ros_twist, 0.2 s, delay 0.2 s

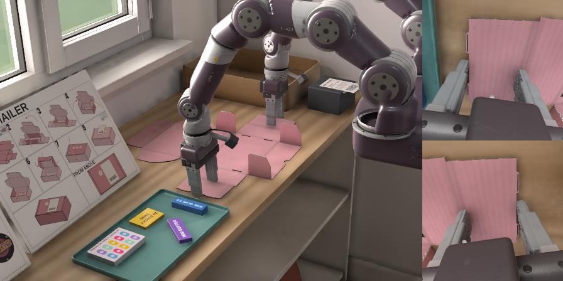R 481 -240 19, -3 10 -99, 6 -99 -10, 62. L 487 205 18, -5 -9 -99, -9 -99 10, 61. Base. Camera -238 1553 877, 42 -80 -44, -89 -45 -2

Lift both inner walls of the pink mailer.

right_twist: {linear: {x: 0.001, y: 0.016, z: 0.062}, angular: {x: 0.27, y: 0.02, z: 0.01}}
right_gripper: {position: 0.060}
left_twist: {linear: {x: -0.001, y: -0.014, z: 0.064}, angular: {x: -0.27, y: 0.02, z: 0.02}}
left_gripper: {position: 0.060}
cmd_vel: {linear: {x: 0.000, y: 0.000}, angular: {z: 0.00}}
